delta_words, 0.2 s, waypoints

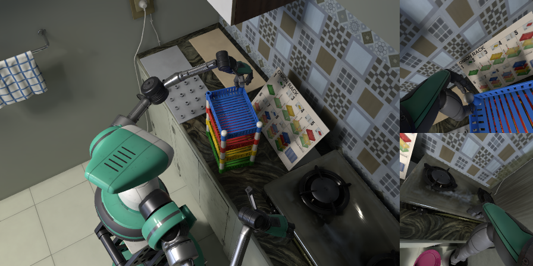R 247 1296 421, 0 100 1, 99 0 10, 96, tips 15 -12 123, 21 106 124, 4 106 125, -13 107 122, -28 104 102. L 173 1236 1060, 0 100 1, -84 1 -54, 30, tips 14 -24 124, 24 -68 125, 6 -69 125, -10 -43 57, -22 -41 52. Base. Camera 2438, -1 84 54, 100 1 0

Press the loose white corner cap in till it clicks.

R right 0 L right 0 open 1t500500500i500498500m500499500r500501503l501502505 B500500500
